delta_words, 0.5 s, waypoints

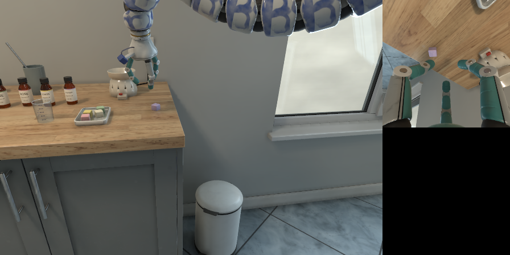R -149 211 840, 1 96 29, -48 -25 84, 53, tips 0 -35 147, 30 17 147, -30 17 147. Camera 1226, 1 42 91, 100 -2 0

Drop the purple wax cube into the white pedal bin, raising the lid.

R right 17 down 40 near 3 tipnear 14 cw 29 tipleft 7 open 1t500500500i500500501m500500500
